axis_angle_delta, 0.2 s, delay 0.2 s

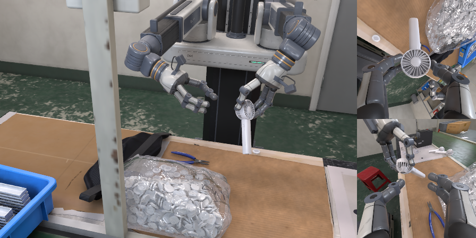R 660 -2 183, 20 91 -37, 97 -23 -5, 47, tips 0 -33 146, 12 31 146, -12 31 146. L 643 105 165, 23 -49 -84, 67 -55 50, 50, tips 0 33 145, 12 -35 146, -12 -33 146. Camera 1575 139 624, -85 -21 -48, -25 97 2

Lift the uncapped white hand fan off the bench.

right position: 0.5 0.5 -1.3; rotation: 0.39 -0.83 0.40 12.5; gripper: 4.8; thumb: 0.0 0.0 0.0; index: 0.0 0.0 0.0; middle: 0.0 0.0 0.0
left position: 0.3 0.1 1.9; rotation: -0.95 0.31 0.04 15.9; gripper: 3.5; thumb: 0.0 -2.4 -0.7; index: 0.0 2.1 -0.5; middle: 0.0 1.9 -0.4
